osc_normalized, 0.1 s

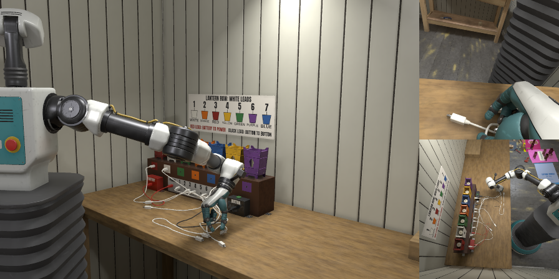R 129 -613 46, -32 -18 -93, -47 88 -1, 11, tips 15 28 124, 15 65 125, 6 44 74, -10 40 66, -21 39 60. Base. Camera -1095 -684 530, 99 8 -14, 8 -100 0

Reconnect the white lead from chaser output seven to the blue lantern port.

[-0.050, -0.017, -0.021, -0.008, 0.014, 0.036, 0.77, 0.000, 0.000, 0.000, 0.000, 0.000, 0.000, 0.000, 0.000, 0.000, 0.000, 0.000, 0.000, 0.000, 0.000, 0.000, 0.000, 0.000, 0.000]
